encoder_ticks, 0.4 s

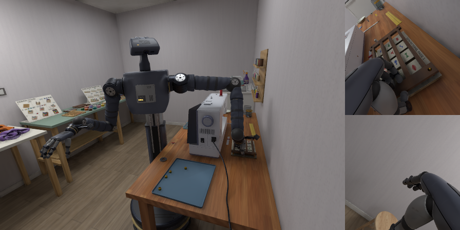R joints -20 18 28 132 23 -50 4, 449 -409 233, 52 -11 -85, 83 -17 53, 96, tips 15 -12 123, 21 106 124, 4 106 125, -13 107 122, -28 104 102. L joints 48 87 -108 93 -112 70 0, 152 620 27, -1 12 -99, 92 -38 -6, 10, tips 18 -29 107, 18 -63 109, 6 -45 63, -10 -43 56, -22 -42 51. Torso joints 750. Base. Camera 1161 228 644, -95 -6 -30, -4 100 -7
1825,2249,2366,3550,2314,1480,2092,96,15,-12,123,21,106,124,4,106,125,-13,107,122,-28,104,102,2593,3042,819,3107,779,2845,2044,10,18,-29,107,18,-63,109,6,-45,63,-10,-43,56,-22,-42,51,750,0,0,2048

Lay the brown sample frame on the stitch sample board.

1825,2249,2366,3550,2315,1481,2092,96,15,-12,123,21,106,124,4,106,125,-13,107,122,-28,104,102,2585,3035,816,3097,782,2824,2053,0,19,-44,99,21,-45,98,6,-45,63,-10,-44,56,-21,-41,52,750,0,0,2048
